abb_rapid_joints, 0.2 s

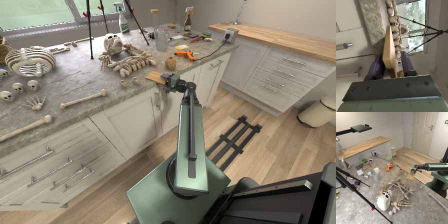R joints 46 11 11 90 -64 0, 516 -248 917, 95 31 0, 0 0 100, 42. Torso joints 446. Base. Camera 15 121 1324, 51 -41 -76, -63 -78 0
MoveAbsJ [46.2,11.1,11.1,90.0,-64.2,0.0], vmax, fine, tool0;
g_MoveTo 42.4;
Set_torso [446.4];
Set_base [0.0,0.0,0.0];

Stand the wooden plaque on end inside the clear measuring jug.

g_MoveTo 2.4;
